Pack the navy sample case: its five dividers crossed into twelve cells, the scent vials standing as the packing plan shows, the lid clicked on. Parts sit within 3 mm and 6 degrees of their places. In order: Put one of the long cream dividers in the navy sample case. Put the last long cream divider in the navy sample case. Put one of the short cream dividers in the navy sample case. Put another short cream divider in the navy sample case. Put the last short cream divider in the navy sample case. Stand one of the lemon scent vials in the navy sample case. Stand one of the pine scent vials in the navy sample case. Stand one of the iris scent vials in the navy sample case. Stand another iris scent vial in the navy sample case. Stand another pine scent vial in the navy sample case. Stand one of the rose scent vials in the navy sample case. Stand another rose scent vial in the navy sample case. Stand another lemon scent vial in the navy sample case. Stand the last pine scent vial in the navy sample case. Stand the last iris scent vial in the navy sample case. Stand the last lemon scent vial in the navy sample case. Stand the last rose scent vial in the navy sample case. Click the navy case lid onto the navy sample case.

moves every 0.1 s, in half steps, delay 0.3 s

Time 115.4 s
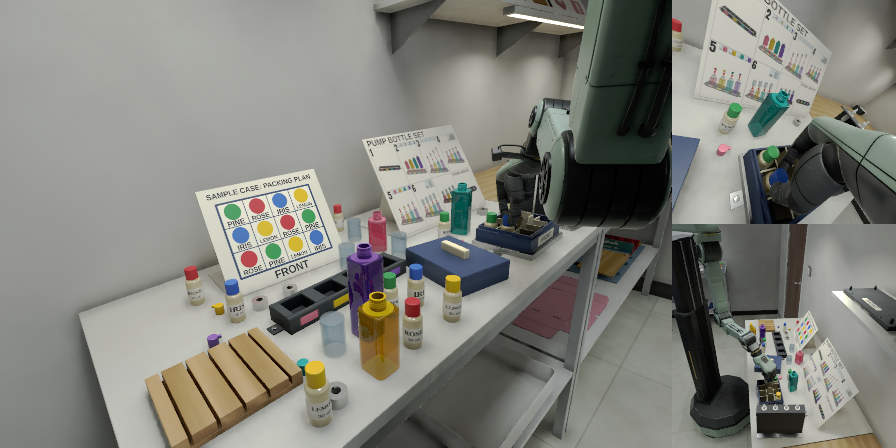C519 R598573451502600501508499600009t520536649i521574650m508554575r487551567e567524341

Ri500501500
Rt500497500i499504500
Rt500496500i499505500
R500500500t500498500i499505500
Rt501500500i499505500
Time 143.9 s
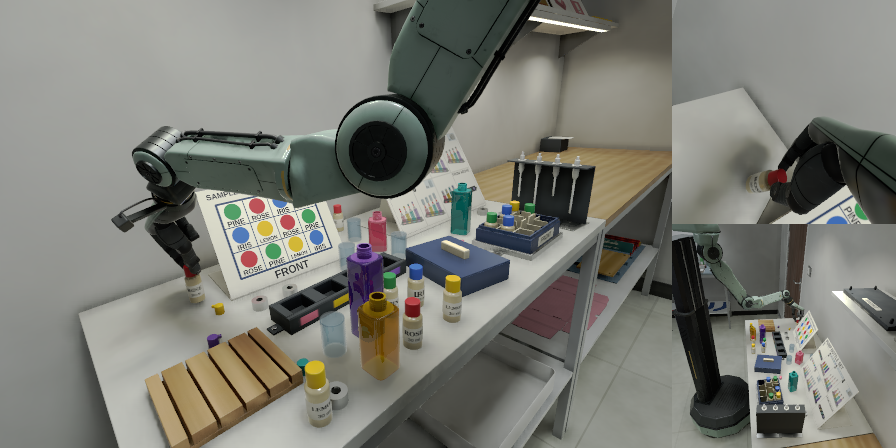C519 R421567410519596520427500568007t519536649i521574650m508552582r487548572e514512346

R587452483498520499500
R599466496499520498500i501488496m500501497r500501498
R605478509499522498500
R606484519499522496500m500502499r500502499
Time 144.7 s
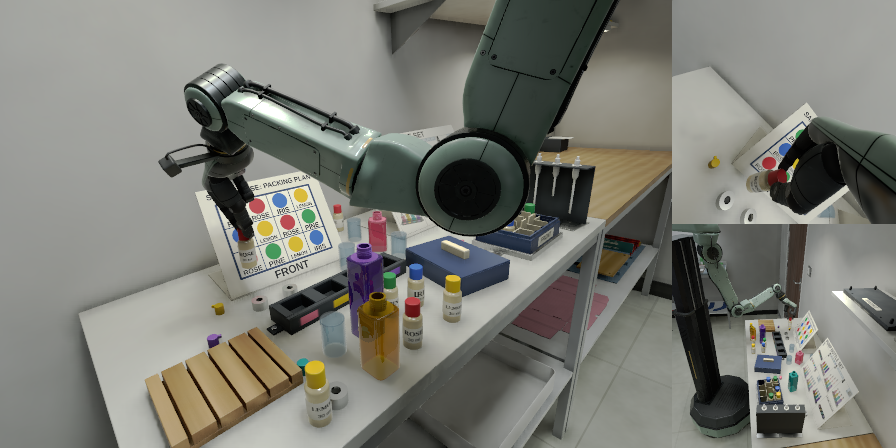C519 R457552409522596514447500585009t520536649i521573650m508554576r487552568e536522338

R606492527499520496500
R605492529499522498500
R605492529501522498500
R606492527501520498500
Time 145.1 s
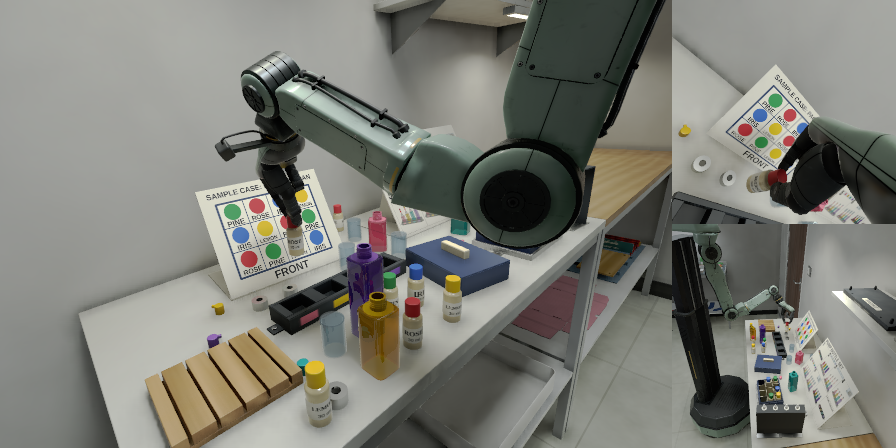C519 R483550415525597509462501592009t520536649i521573650m508554576r487552568e547524335

R606492527501520498500
R605490529501522498500
R605492529499522498500
R606492527499520498500
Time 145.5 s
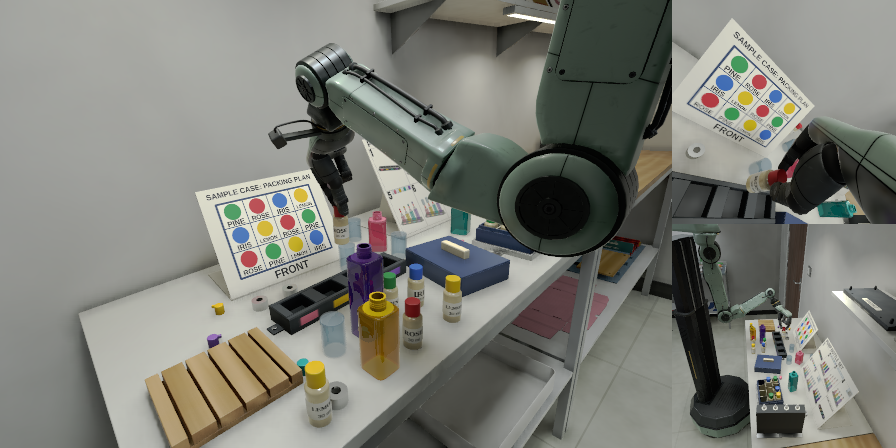C519 R506548421526596505477501597009t520536649i521573650m508554576r487552568e554525331

R606492527501520498500
R606492527501520498500
R606492527501520498500
R606494527501520496500
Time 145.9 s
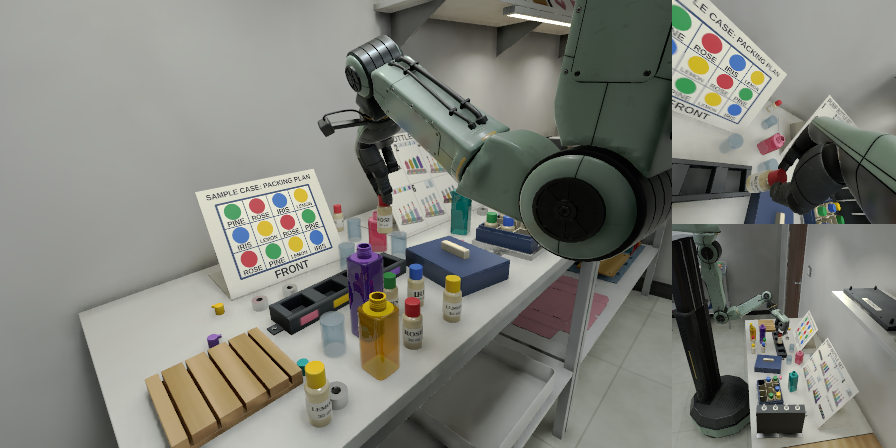C519 R529546427526597501492501600009t520536649i521573650m508554576r487552568e558526328

R606494527501520496500
R605492525501522498500
R605494525501522498500
R607494524501520498500
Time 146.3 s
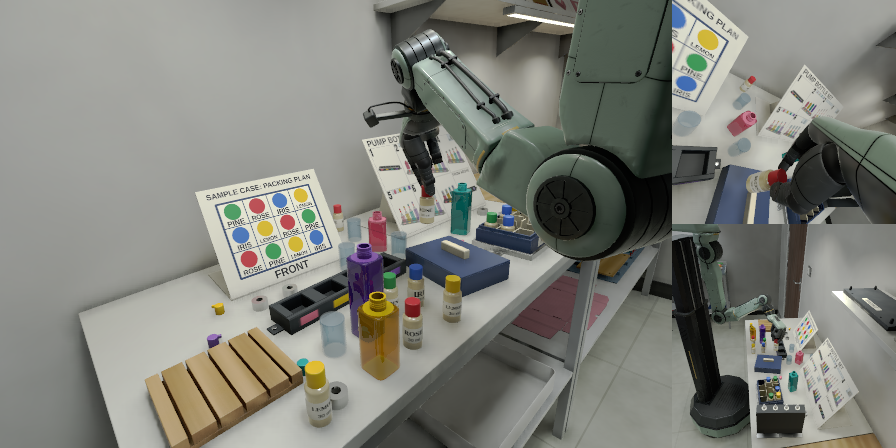C519 R550544432527596498505501600009t520536649i521573650m508554576r487552568e559526329

R608494526501520498500
R608498526501520498500
R607500524501520498500
R607506523501520498500
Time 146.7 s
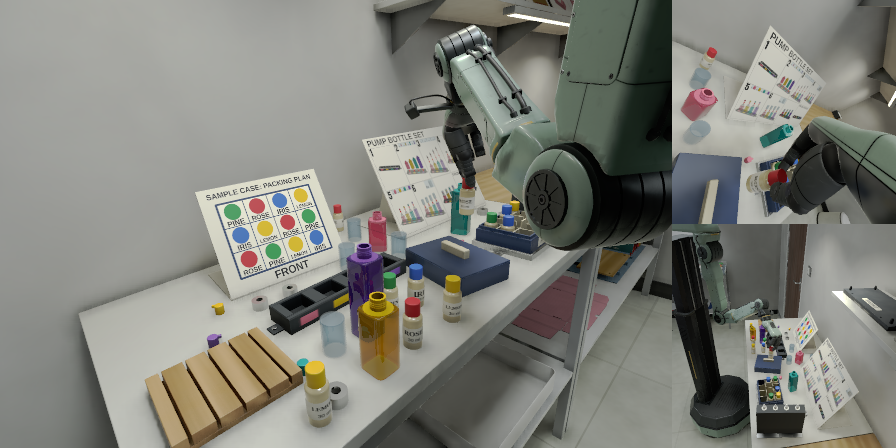C519 R576543438526596493522501598009t520536649i521573650m508554576r487552568e560525334

R603512524501520498500
R585524519501516498500
R560534513501510498500
R531540507501506498500
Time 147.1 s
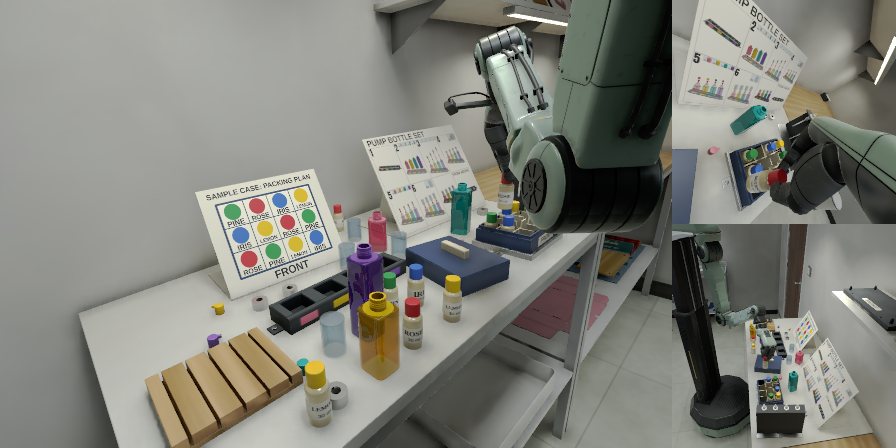C519 R598545442525596490536501593009t520536649i521573650m508554576r487552568e563524341

R511542503
R502528501
R500510500
hold
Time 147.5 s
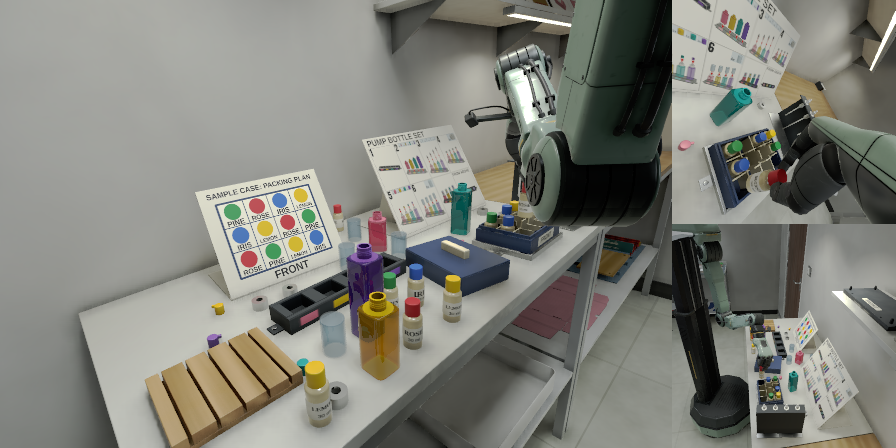C519 R604554444525596489539500592009t520536649i521573650m508554576r487552568e564524341

hold
hold
hold
hold
hold
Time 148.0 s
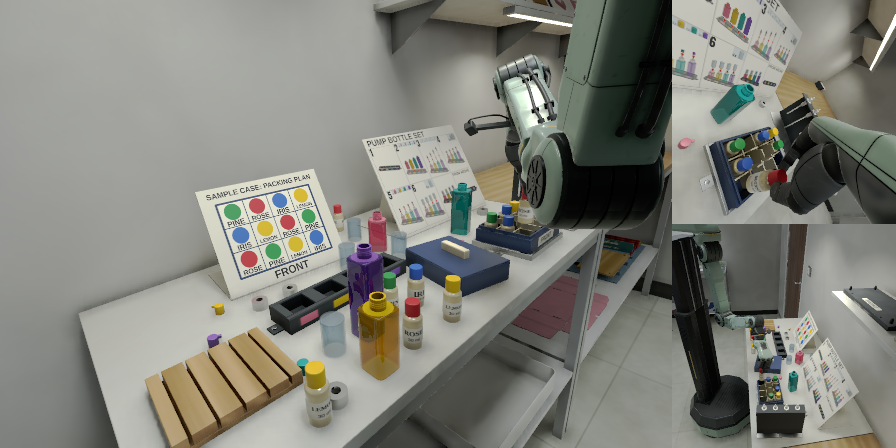C519 R604554444525596489539500592009t520536649i521573650m508554576r487552568e564525341

hold
R501514498
R501530498499500498500
R502544499
R501552502502500499500
R500554500
R499548498
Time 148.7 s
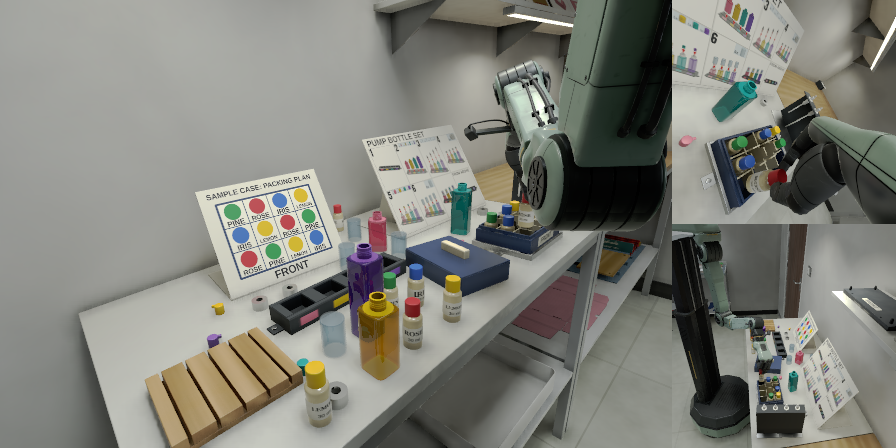C519 R604560444526596489539500592009t520536649i521573650m508554576r487552568e563525339

R499540498
R500528500
R500514500
hold
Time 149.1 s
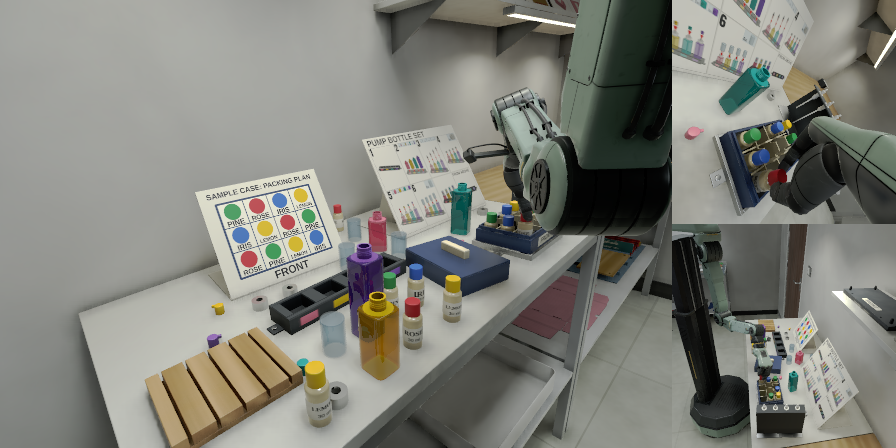C519 R604571443526596489539500592009t520536649i521573650m508554576r487552568e563525337

hold
Rt502506498i501494498
Rt499500500i500499500
Rt500499500i500501500
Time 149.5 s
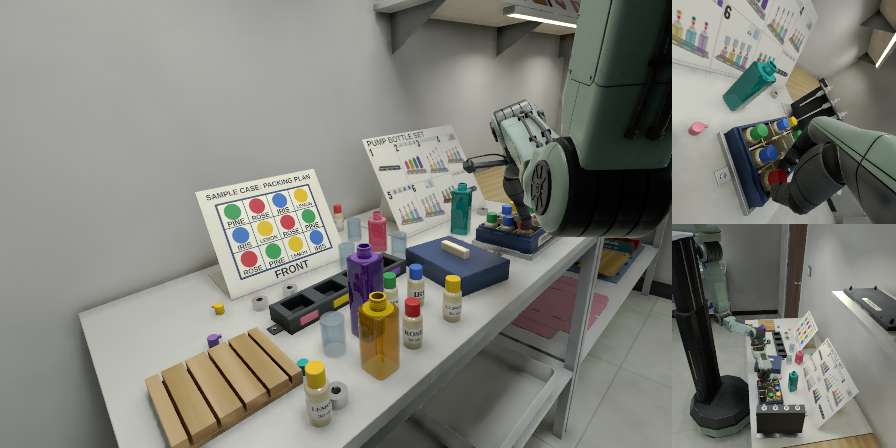C519 R604573444526596490539499592009t519536649i521573650m508554576r487552568e563525336

hold
Rt500499500i500501500
hold
Rt500496500i499504500
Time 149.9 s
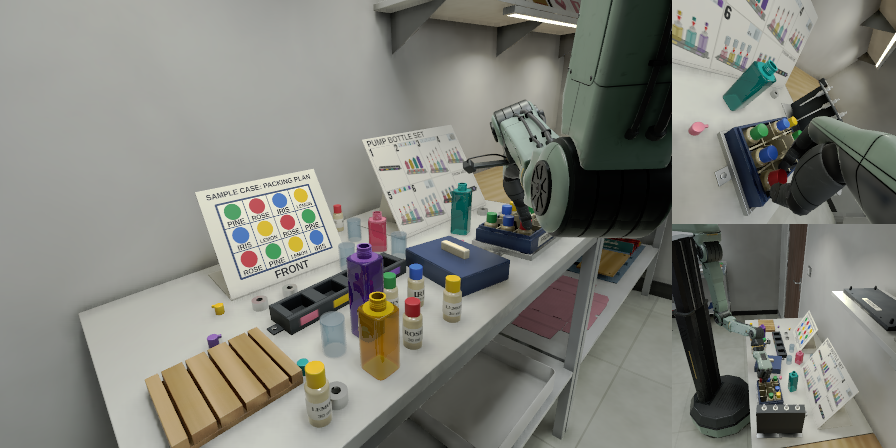C519 R604573443526596490539499592012t519535649i521576650m508554576r487552568e563525336

hold
Rt501498500
Rm500498504r500498505
R500490500t500501500i500501500m500499504r500499506
R500470500m500499508r500499506
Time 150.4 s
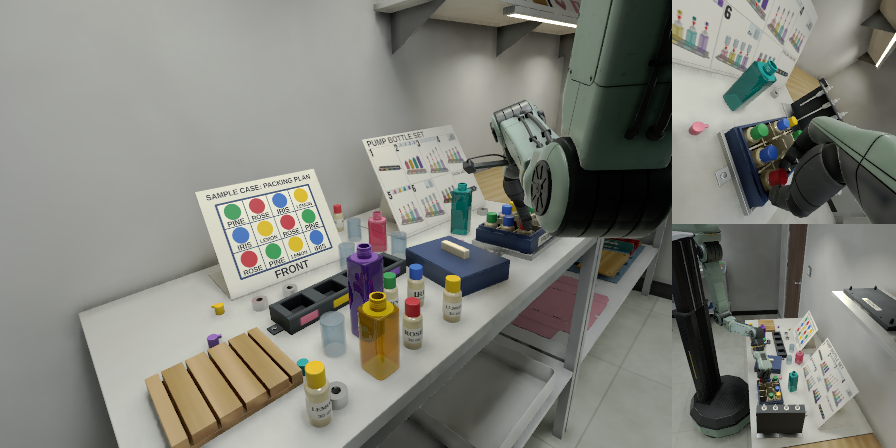C519 R604573443526596490539499592017t519531649i520579650m508554576r487552568e563525336

R490454503m500500505r500499506
R474450510501498502500r500498505
R451456517501496504500m500500503r500499504
R426466524502496506500
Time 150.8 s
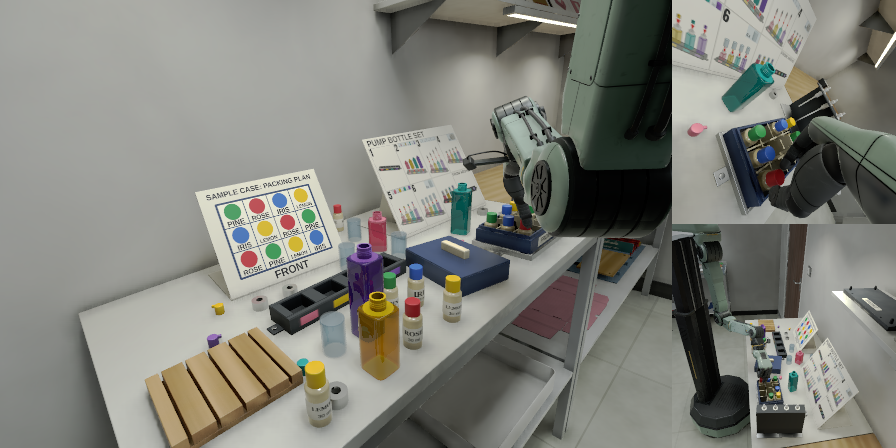C519 R604568444526596490539499592016t519532649i520581650m508552583r487550575e563525337

R411478531502496508500m500500503r500500501
R405488532503494510500m499500503
R403494533503494510500
R403498533503494510500m500500502
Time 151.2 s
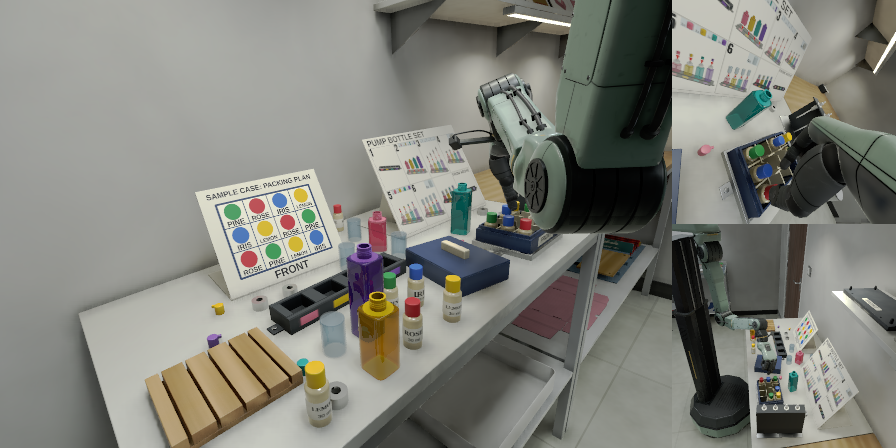C519 R591560448523597492537499593016t519532649i520581650m508552586r487549579e561525340

R403498533503494510500
R403498533503494510500
R403498533503494510500
R405500530503494510500
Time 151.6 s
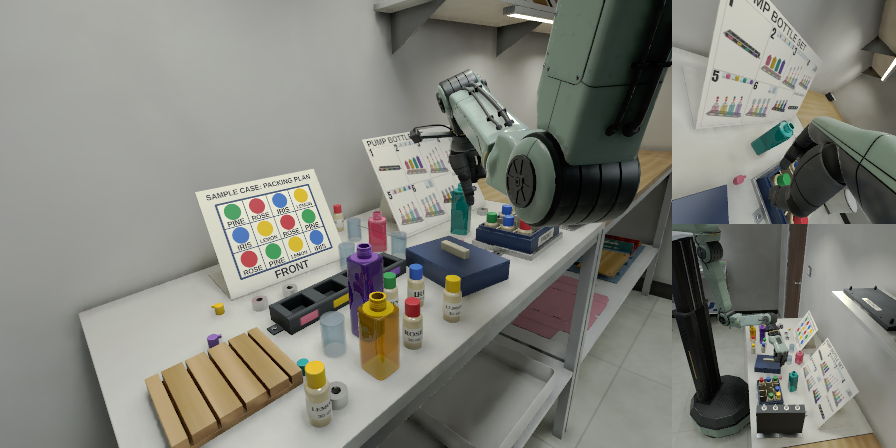C519 R570558455518598495533499594016t519532649i520581650m508552589r487549580e558524346

R405500532503494510500
R403500533503494510500
R404498535503494510500
R406498536503494510500
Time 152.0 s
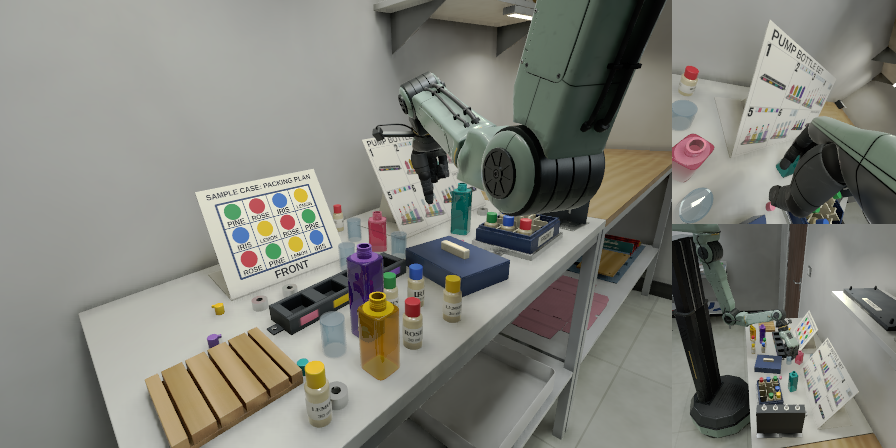C519 R545558463511599498528499596016t519532649i520581650m508552589r487549580e553522353

R407500538503494510500
R411502543503494510500
R412502549503494510500
R415504552503494510500
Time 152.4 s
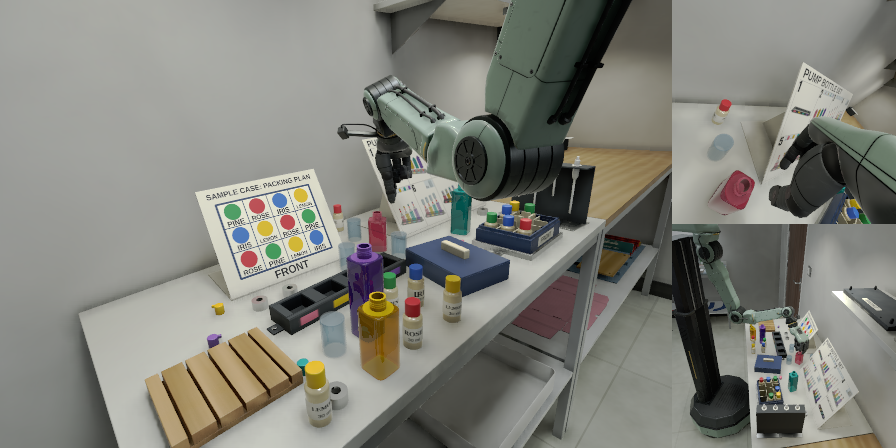C519 R526558470506600499525499597016t519532649i520581650m508552589r487549580e547518362

R420504559503494510500
R423504565503494512500
R438504571503494512500
R460506575501494512500
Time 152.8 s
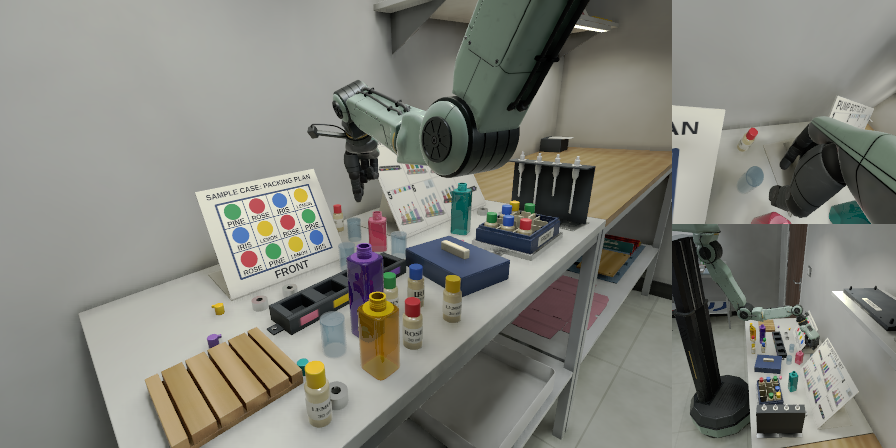C519 R504559483499600501520499598016t519532649i520581650m508552589r487549580e538511374

R489506568502496514500
R518504555503498512500
R529512535502498508500
R517526516
